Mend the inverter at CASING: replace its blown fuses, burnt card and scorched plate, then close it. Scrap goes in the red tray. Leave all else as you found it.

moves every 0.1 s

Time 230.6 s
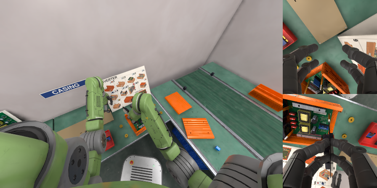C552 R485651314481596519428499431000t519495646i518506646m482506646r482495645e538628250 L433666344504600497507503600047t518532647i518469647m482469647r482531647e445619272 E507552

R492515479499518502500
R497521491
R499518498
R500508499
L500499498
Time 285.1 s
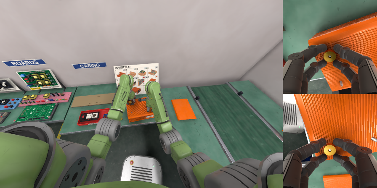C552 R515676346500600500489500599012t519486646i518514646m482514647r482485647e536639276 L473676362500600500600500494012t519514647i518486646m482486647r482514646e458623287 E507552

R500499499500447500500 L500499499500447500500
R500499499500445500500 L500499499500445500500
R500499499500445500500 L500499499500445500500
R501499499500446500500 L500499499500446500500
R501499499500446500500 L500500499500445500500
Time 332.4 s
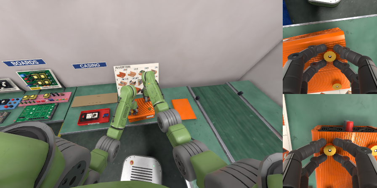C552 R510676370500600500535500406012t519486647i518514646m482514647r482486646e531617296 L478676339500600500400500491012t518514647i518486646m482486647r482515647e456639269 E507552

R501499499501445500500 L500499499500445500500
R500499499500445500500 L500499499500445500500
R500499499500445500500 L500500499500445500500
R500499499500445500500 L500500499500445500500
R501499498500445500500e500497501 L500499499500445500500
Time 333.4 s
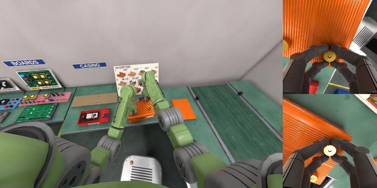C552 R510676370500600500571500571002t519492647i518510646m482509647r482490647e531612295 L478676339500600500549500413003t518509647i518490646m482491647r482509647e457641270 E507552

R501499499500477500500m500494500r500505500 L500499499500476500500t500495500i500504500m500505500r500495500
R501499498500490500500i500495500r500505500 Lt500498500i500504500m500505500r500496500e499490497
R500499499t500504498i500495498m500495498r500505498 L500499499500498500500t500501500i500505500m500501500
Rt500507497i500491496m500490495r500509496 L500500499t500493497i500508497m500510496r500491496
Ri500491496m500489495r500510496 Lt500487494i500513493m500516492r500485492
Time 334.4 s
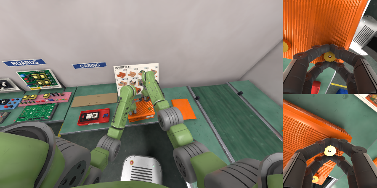C552 R510676370500600500583500556000t519496647i518506646m482505647r482494647e531612296 L478676339500600500532500405000t519502646i518496645m482496646r482504646e456641270 E507552

R501499499501551500500 L500499499500551500500
R500499499501554500500t499513493i500482491m500481490r500518490 L500499499500554500500
R500499499500554500500t499516492i500479489m500478488r500521489 L500499499500554500500t499488494i500516491m500518490r500482490
R500499499500554500500t500517491i500477488m500476486r500523487 L500499499500554500500t499487493i500519490m500519489r500479489
R500499499500554500500t500517491 L500499499500554500500t500486493i500520489m500520489r500478488
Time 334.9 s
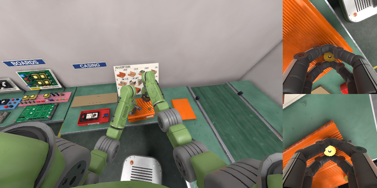C552 R510676370500600500592500460000t519496646i518506646m482505647r482495646e531616296 L478676339500600500437500423000t519502645i518495645m482497645r482504646e456637268 E507552

R500499499500554500500r500522487 L500499499500554500500
R500499499501554500500 L500499499500554500500
R500499499501554500500 L500499499500554500500t499486492m500521488
R500499499500554500500 L500499499500553500500
R500499499500554500500 L500499499500553500500r500477487
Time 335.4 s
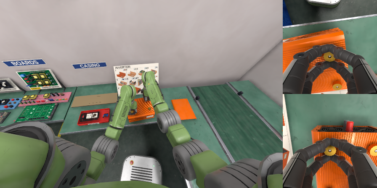C552 R510676370500600500514500401000t519496646i518506646m482505647r482495646e531619296 L478676339500600500401500513000t519502646i518495646m482498645r482504646e456633268 E507552

R500499499500555500500 L500499499500554500500
R501499499500554500500 L500499498500554500500
R501499499500554500500t499515492i500479488m500477487r500521488 L501499499500555500500
R500499499500554500500t499517491i500477487m500476486r500522487 L500500499501555500500
R500499499500554500500t499515492i500478488m500477487r500521488 L500499498501554500500
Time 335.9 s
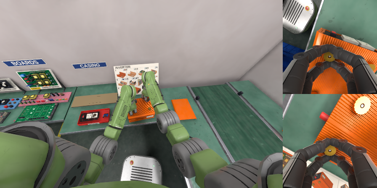C552 R510676370500600500423500436000t519496647i518506646m482505647r482495646e531622296 L478676339500600500459500591000t519502645i518494646m482498645r482505647e455628266 E507552

R501499499500554500500 L500499498500554500500
R501499499500555500500t500517491m500476486r500522487 L500499499500554500500
R500499499501554500500t500515492m500477487r500521488 L500499499500554500500
R500499499501554500500 L500499499500554500500i500522488
R501499499500554500500 L500499499500554500500
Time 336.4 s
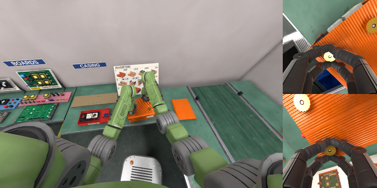C552 R510676370500600500405500532000t519496647i518506646m482505647r482495646e531624296 L478676339500600500556500583000t519501645i518494646m482499645r482506647e455624266 E507552

R501499499500554500500 L500500499500554500500e500499500
R500499499500554500500e500500500 L500499499501554500500e500503501
R500499499500554500500 L500499499500554500500t500488494i500520489m500518490r500477487
R501499499500554500500 L501499499500554500500e500500502
R501499499501550500500t499513493i500481490m500479489r500519490e501502500 L500499499500549500500t500490495i500518490m500515492r500479488
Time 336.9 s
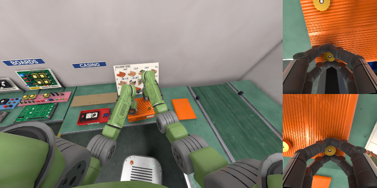C552 R510675370501600500477500597000t519496647i518506646m482505647r482495646e530623297 L478674339500600500600500496000t519502645i518493647m482498645r482508648e455621266 E507552

R501499499501541500500t499504496i500491495m500491494r500508495e500496500 L500499499500541500500t500499498i500509495m500505497r500489493e500500501
R500499499500529501500t499494499i500503499m500504498r500495499 L501500499500529500500t500509501i500497499m500492501r500501498
R501500498500517501500t500491500i500508500m500509499r500491500 L501500499500517500500t500512501i500493500m500488502r500506499
R500499498500502500500t500492501i500508501m500507501 L500499499500502500500m500489502
R500499498500486500500t500494501m500505501r500493502 L500499499501486500500m500491501
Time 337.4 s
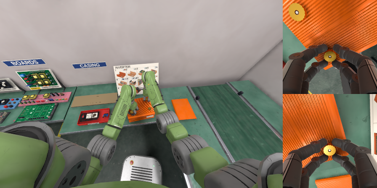C552 R510676370500600500509500600010t519487646i518513646m482513646r482487646e530624296 L478676339500600500594500465011t519514647i518487647m482488646r482513647e455622266 E507552

R500499499500470500500r500497501 L500499499501469500500m500496500
R501499499500456500500t500499500 L500499499500455500500m500499500
R500499499500447500500 L501499499500448500500
R501500498500445500500t500501500 L501500498500446500500
R501499498500445500500 L501500499500445500500
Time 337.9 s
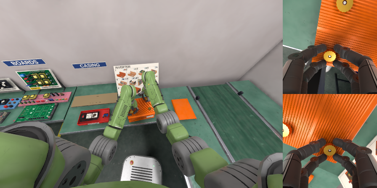C552 R510676370500600500429500570012t519486647i518514646m482514646r482486647e531623296 L479676339500600500587500550013t519515647i518485647m482485646r482514647e455626266 E507552

R501499499500445500500e500500501 L500499499500444500500
R500499499500445500500 L500499499500445500500
R500499499500445500500 L500500499500445500500
R500498499500445500500 L500499499500445500500
R501500498500445500500 L500499499500445500500
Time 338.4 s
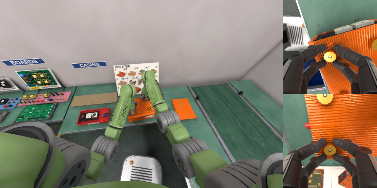C552 R510675370500600500403500474012t519486647i518514646m482514646r482486647e531621296 L478675339500600500500500600013t519515647i518485647m482486646r482514647e456631267 E507552

R500499499500445500500 L501499499500445500500
R500499499500445500500 L501500499500445500500
R500499499500444500500 L501500499500445501500
R501500499500444500500 L500499499500445500500e501501503
R501499499501445500500e500497500 L500499499500445500500
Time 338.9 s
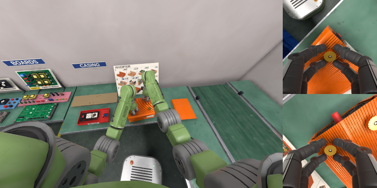C552 R510676370500600500474500404012t519486647i518514646m482514646r482486647e531619296 L478676339500600500414500551013t519515647i518485647m482486646r482514647e456636268 E507552

R500499498501445500500 L500499499500445500500e500499502
R500500498500445500500e500498500 L501500498500445500500e500496501
R500498499500445500500 L500499499500446500500
R501501498500445500500 L500501499500445500500
R501499499500445500500 L500499500500445500500
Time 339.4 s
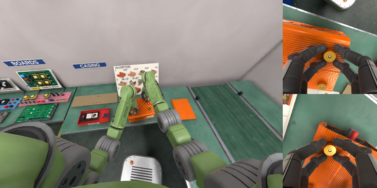C552 R510677370500600500570500428012t519486647i518514646m482514646r482486647e531618296 L478676339500600500412500452013t519515647i518485647m482486646r482514647e456638269 E507552

R501499499500445500500 L500499499500445500500
R500498499500445500500 L500499499500445500500
R500499499500445500500 L501499498500445500500
R500499499500445500500 L501499499500445500500
R501499498500445500500t500505500i500496500m500496500r500505500 L500499499500445500500t500495500i500505500m500505500r500494500
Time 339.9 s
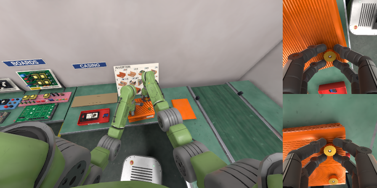C552 R510676370501600500597500524012t519486647i518514646m482514646r482486647e531614296 L479676339500600500497500400013t519514647i518486647m482486646r482514647e457641270 E507552

R501499498500445500500 L500499499500445500500
R500499499500451500500t500505500i500495500m500495500r500506500 L500500498501452500500t500495500i500505500m500505500r500494500
R500499499500463500500t500505500i500495500m500495500r500506500 L501499499501463500500t500495500i500506500m500505500r500494500
R501499499500477501500t500505500i500495500m500495500r500506500 L501499499500477500500t500495500i500505500m500505500r500495500
R501499499500490501500i500495500m500495500 L500499499500490500500t500496500i500505500m500505500
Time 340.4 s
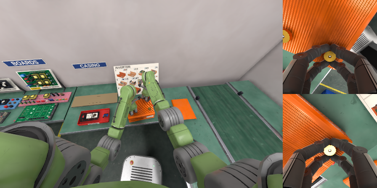C552 R510676370500600500560500580000t519494647i518508647m482507647r482493647e531612295 L479676339500600500561500421000t519507647i518493647m482492647r482507648e457642270 E507552

Rt500503498i500495498m500495498r500506497 Lt500494497i500510496m500509496r500490495
Rt500509495i500487493m500487493r500514492 Lt500488494i500518491m500518491r500481490
Rt500513492i500481489m500481489r500520488 Lt500487494i500518490e500489499
Rm500482490 Li500518491
Rt500513493m500481490r500519490
R500499499500506500500 L501499499500506500500
R500499499500516500500 L501499499500516500500
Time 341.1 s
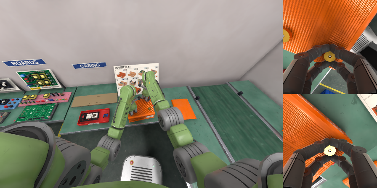C552 R510676370500600500563500578000t519495646i518505646m482506646r482495646e531612295 L479676339500600500559500419000t519505646i518494647m482495646r482505647e457642270 E507552

R500499499501529500500t499511495i500486493m500485492r500515492 L500499499500529500500r500481491
R500499499501540500500 L500499499500540500500
R500499499500546500500 L500500499500546500500
R501499499500549500500t500512494i500484492m500482491r500517491 L500500499500548500500t499487493i500520489m500519490r500479489
R501499499500549500500t500514493i500481490m500480489r500519489 L500499499500549500500t499486493i500522488m500521489r500477488
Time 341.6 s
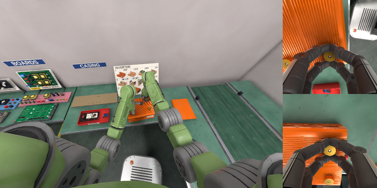C552 R510677370500600500599500516000t519495646i518505646m482506646r482495646e531615295 L478676339500600500489500401000t519504646i518494647m482495646r482505647e456639269 E507552

R500499499500548500500t500515492i500479489m500478488r500522488 L500499499500549500500t500484491i500524486m500523487r500475486
R500499499500548500500 L500499499500548500500
R500499499500549500500r500521488 L500499499500548500500
R500499499500549500500 L501499499500549500500
R500499499500549500500 L501499499501549500500
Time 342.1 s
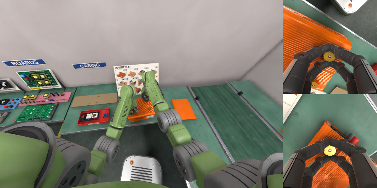C552 R510677370500600500573500431000t519495646i518505646m482506646r482496646e531618296 L478676339500600499414500448000t519504646i518494647m482495646r482505647e456635268 E507552

R500499499500545500500t500513493i500482490m500481490r500518490 L500499499501545500500t500487493i500522488m500520489r500478488
R501499499500539500500t500504497i500492495m500491495r500507495 L500499499500538500500t500496497i500510494m500509495r500490494
R501499499500529500500t500495500i500505500m500503500r500495500 L501500499500528500500t499506499i500497498m500496499r500504498
R501499499500516500500t500492501i500509501m500508501r500490501 L501499499500517500500t499510501i500492500m500491501r500509500
R500499499501501500500m500507501 L500499499500502500500t500508501m500492501r500508500
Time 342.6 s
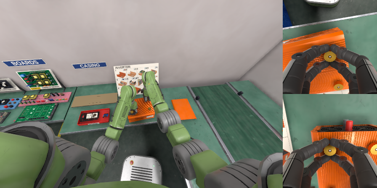C552 R510676370500600500519500402002t519490646i518508645m482509646r482492646e531620296 L479676339500600500400500508002t518509646i518491646m482491646r482509646e456633267 E507552

R500499499500486500500i500507501r500493501 L500499499500486500500t500505501
R500499498500471500500i500503500 L500499499500471500500
R501499499500458500500i500501500r500499500 L500499499500458500500
R501500498500451500500 L500500498500451500500
R501499499500449500500 L501499499500449500500
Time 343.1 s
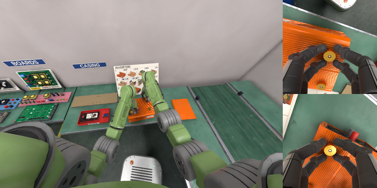C552 R510676370500600500570500429012t519486647i518515646m482514647r482485647e531618296 L478676339500600500413500451012t518514647i518486647m482486647r482514646e456636268 E507552

R500500499500449500500 L501499499500449500500
R500499499500449500500 L500499499500448500500
R500499498500449500500 L500500499500449500500
R501499498500449500500 L500500499500449500500
R501499499500449500500t500506500i500496500m500494500r500505500 L500499499500449500500t500495500i500505500m500505500r500495500
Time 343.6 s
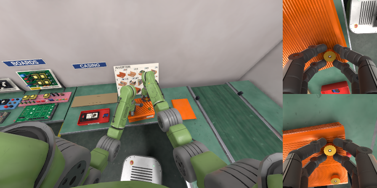C552 R510676370500600500598500517012t519486647i518515646m482514647r482485647e531615295 L478676339500600500491500400012t518514647i518486647m482486647r482514646e456640269 E507552

R501499499500449500500 L500499499500449500500
R500499499500454500500t500506500i500495500m500494500r500505500 L501499499500455500500t500495500i500506500m500506500r500495500
R500500498500464500500t500505500i500495500m500494500r500505500 L501499499500465501500t500495500i500506500m500506500r500495500
R500499499500477501500i500495500m500495500r500505500 L500500498500477500500t500495500i500505500m500506500r500495500
R500499499500490501500i500495500r500505500 L500500498500490500500t500497500i500502500m500502500r500497500
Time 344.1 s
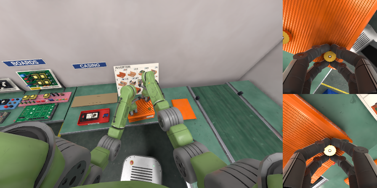C552 R510677370500600500561500579000t519495647i518509647m482507647r482492647e531612295 L478676339500600500560500420000t518507647i518493647m482493648r482507647e457642270 E507552

Rt499504498i500495498m500494497r500505498 Lt500493497i500510495m500510495r500491496
Rt499509496i500488495m500486494r500513494 Lt500488494i500518491m500518491r500484492
Rt499514493i500481490m500480489r500520490 Lt500487494i500519491m500519491r500483492
R500499499500506500500t500517491i500477487m500475486r500524487 L500499499500506500500
R500499499500517500500t500515492i500479488m500478487r500522488 L500499499500517500500
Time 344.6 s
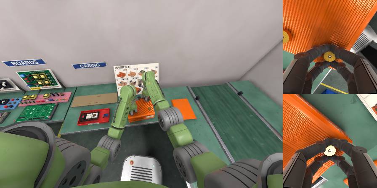C552 R510677370500600500565500576000t519497646i518507646m482504647r482494647e531612295 L478676339500600500556500417000t519505646i518494647m482496647r482506647e456641270 E507552

R500498499501530500500m500478488 L500499499500530500500r500483492
R500498499501542500500t500516491i500478487m500477486r500523487 L500499499500542500500
R500499499500550500500i500479489 L500499499500550500500
R500499499500552500500t499514492i500481490m500480488r500520489 L500499499500552500500t500488493i500521489m500519489r500481490
R500499499500552500500m500479488r500520488 L500499499500552500500t500486492i500523487m500521488r500479488
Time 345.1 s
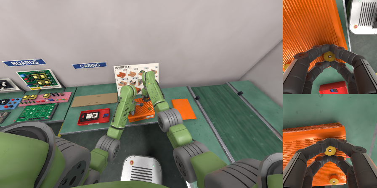C552 R510677370500600500600500502000t519498646i518505645m482503646r482496646e531615295 L478676339500600500475500403000t519504646i518494647m482496647r482506646e456639269 E507552

R500499499500552500500m500479488 L500499499500552500500t500485492i500525486m500523487r500477487
R501499499500552500500t500514492 L500499499500552500500
R501499499500552500500 L500499499500552500500
R500499499500553500500i500480489 L500499499500552500500
R500499499500553500500 L500499499500552500500
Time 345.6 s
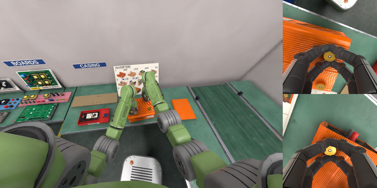C552 R510677370500600500557500418000t519497646i518504645m482503646r482496645e531619295 L478676339500600500406500467000t519504646i518494647m482496647r482506646e456635268 E507552

R501499499500552500500 L500499499500552500500
R501499499500552500500 L500499499500552500500
R500499499500552500500 L500499499500552500500
R500499499500552500500 L500499499500552500500
R501499499500552500500 L501499499500552500500
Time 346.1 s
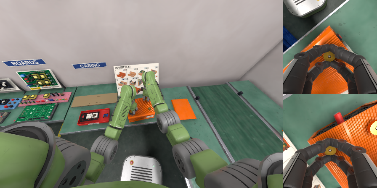C552 R510677370500600500464500407000t519497646i518504645m482504647r482497645e531621296 L478676339500600500420500560000t519504646i518494647m482496646r482506646e455631267 E507552

R501499499500552500500 L501499498500552500500
R500499499500552500500 L500500498500552500500
R500499499500553500500m500476486 L500500499500552500500
R500499499500553500500t499513493i500484492m500479488r500516492 L500500499500552500500t499489494i500520489m500518490r500481490
R500500499500552500500t499512495i500487494m500481491r500513494 L500499499500552500500t499490495i500519491m500516492r500483492
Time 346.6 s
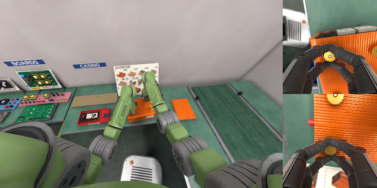C552 R510676370500600500402500479000t519495647i518504645m482506648r482497645e531623296 L478676339500600500505500600000t519504646i518494647m482497646r482506646e455626266 E507552

R500500499500552500500t499512494m500481490 L500499499500552500500t499488494i500521489m500518490r500480490
R500499499500552500500t500515493i500484492m500478489r500516492 L500500499500553500500t499489495i500519490m500517491r500482491
R500500499500552500500t500515492i500483491m500477488r500517491 L500500499500552499500t500489494i500520489m500518490r500481490
R500499499500552500500t500511494i500488494m500483491r500512494 L500499499500552499500t500492496i500516492m500513493r500485493e500500500
R501499499500552500500t499510495i500490495m500484492r500510495e500500501 L500499499501552500500
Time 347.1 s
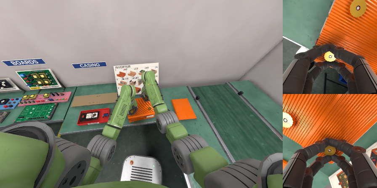C552 R510675370500600500428500569000t519496647i518504645m482506648r482498645e531624297 L478675339500600500586500551000t519503646i518494647m482498646r482505646e455622266 E507552

R501499499500552500500i500489495 L501499499501552500500t499490495i500519490m500516491r500483492e501501501
R501499498501553500500t499512494i500487493m500479489r500514493e501498499 L501500499500552500500t499490495i500519490m500516491r500482491e501505502
R501500498501553500500t500514492i500485492m500479488r500515492 L500500499500552500500i500520489r500481490
R500499499500540501500t500516492i500483491m500477487r500517491 L500499499500541500500t500491496i500518491m500515492r500483492
R500500499500520501500t500514492i500485492m500479488r500515492 L500499499500520500500t499492496i500517491m500514493r500484492
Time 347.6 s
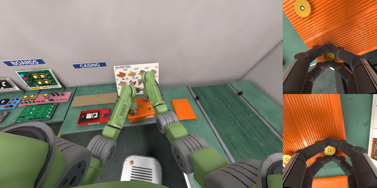C552 R510676370500600500504500600000t519496647i518503645m482506648r482498644e531625296 L478676339500600500595500469000t519503646i518493648m482498646r482505647e455622265 E507552

Rt500514493i500486493m500480489r500513493 L501499499500505500500r500486493
Ri500486493m500478488r500514493 Lt499490495i500520490m500514493r500484492
Rt499516492i500483491m500474486r500517491 Lm500514492
Rt499513492i500485492m500477487r500514492 Lt500493496i500515492m500512493r500486492
Rt499503496i500496497m500490493r500503497 Lt500501499i500504497m500501498r500496497
Rt500492499i500509501m500504497r500490501 Lt500511500i500492499m500490500r500508499
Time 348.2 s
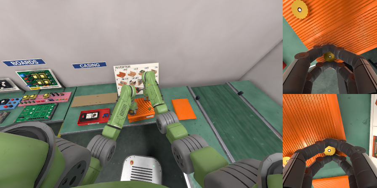C552 R510676370500600500506500600000t519495645i518503644m482508647r482498643e531625296 L478676339500600500595500468000t519504645i518495646m482498645r482505646e455622265 E507552

Rt500488501i500514503m500509499r500485503 Lt500513501i500488500m500485501r500512500
Rt500487502i500515503r500486504 Lt500513502i500487501m500485502r500513501
Rt500493501i500509502r500491503 Lt500506501i500492501m500490502r500508502
R501499499t500498500i500503500r500497501 Li500497501m500497501r500502501
Lt500499500
Rt500501500 Lt500499500i500501500
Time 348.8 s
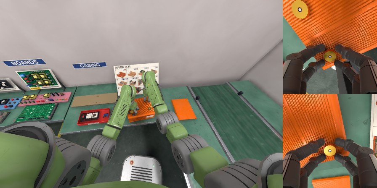C552 R510676370500600500506500600018t519483647i518517646m482516647r482483647e531625296 L478676339500600500595500468018t519517647i518483647m482483647r482517647e455622266 E507552

hold
R500494499t500495500i500505500m500506500r500494500 L500495498t500506500i500495500m500495500r500506500e501501502
R500486499t500489500i500511500m500512500r500489500 L500487498t500512500i500489500m500489500r500511500e501501503
R506481496t500484500i500516500m500516500r500484500 L497482500t500516500i500484500m500484500r500516500
R516481490t500488500i500513500m500513500r500487500 L490481500t500512500i500487500r500513500
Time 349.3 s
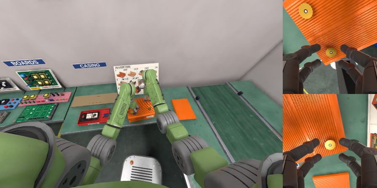C552 R512671369500600500506500600043t519470647i518529647m482529647r482471647e531624296 L477671339500600500595500468043t519530647i518471647m482471647r482529647e455622266 E507552

R525485485t500493500 L482485500
R533490481 L475490501e495503502
R536494479e517512485 L471494502
R537496480 L469495502
R537496480499500499500 L469495502
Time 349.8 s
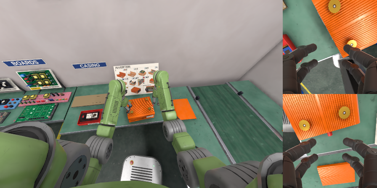C552 R529666359499600501506499600052t519466647i518534646m482534647r482466647e539630288 L462667340501600500595499468052t519534647i518466647m482466647r482534647e452621266 E507552

R537495479 L469494502
R535496480 L471495502
R531496483 L475496501
R524497487 L481497501
R516498491 L488498500
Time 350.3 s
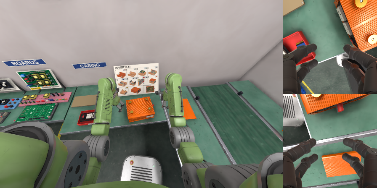C552 R545664351500600500506500600052t519466647i518534646m482534647r482466647e546630279 L449665342500600500595500468052t519534647i518466647m482466647r482534647e449619267 E507552

R508499494 L494498500
hold
hold
L500499499
hold
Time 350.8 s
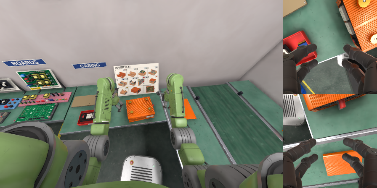C552 R546664350500600500506500600052t519466647i518534646m482534647r482466647e547630278 L448664342500600500595500468052t519534647i518466647m482466647r482534647e449619267 E507552

hold
hold
hold
hold
hold
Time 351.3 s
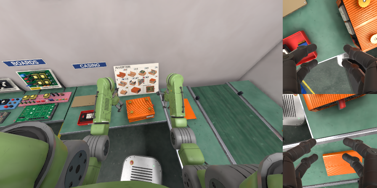C552 R546664350500600500506500600052t519466647i518534646m482534647r482466647e547630278 L448664342500600500595500468052t519534647i518466647m482466647r482534647e449619267 E507552

done
